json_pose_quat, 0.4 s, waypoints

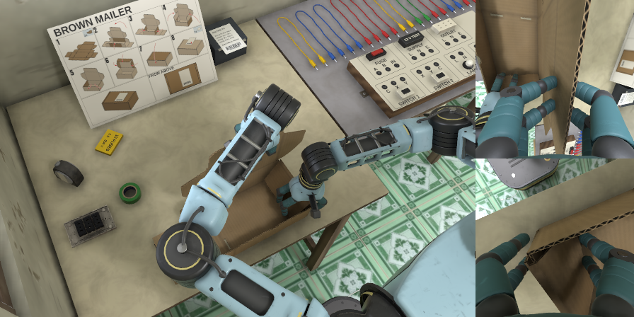R 410 3 32, 2 6 -100, 41 91 7, 64, tips 19 -41 131, 19 40 131, -19 48 131, -19 -39 131. L 524 92 241, 28 -1 -96, 96 0 28, 0, tips 19 10 128, 19 -3 126, -19 -5 127, -19 8 128. Base. Camera 94 435 1098, 42 -30 -86, -53 -85 3
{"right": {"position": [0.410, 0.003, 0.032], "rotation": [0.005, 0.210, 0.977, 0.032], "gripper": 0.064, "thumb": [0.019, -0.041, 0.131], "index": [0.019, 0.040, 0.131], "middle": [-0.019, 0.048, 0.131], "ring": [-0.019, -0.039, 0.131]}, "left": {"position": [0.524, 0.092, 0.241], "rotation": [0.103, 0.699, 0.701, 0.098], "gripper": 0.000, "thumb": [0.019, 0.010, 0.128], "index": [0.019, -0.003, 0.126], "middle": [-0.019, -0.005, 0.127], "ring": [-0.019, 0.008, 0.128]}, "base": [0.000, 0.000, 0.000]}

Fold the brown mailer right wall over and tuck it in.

{"right": {"position": [0.419, -0.001, 0.030], "rotation": [0.002, 0.114, 0.992, 0.047], "gripper": 0.042, "thumb": [0.019, -0.030, 0.130], "index": [0.019, 0.027, 0.130], "middle": [-0.019, 0.031, 0.131], "ring": [-0.019, -0.027, 0.130]}, "left": {"position": [0.525, 0.093, 0.236], "rotation": [0.099, 0.698, 0.702, 0.098], "thumb": [0.019, -0.008, 0.117], "index": [0.018, 0.017, 0.114], "middle": [-0.020, 0.018, 0.113], "ring": [-0.019, -0.019, 0.109]}}
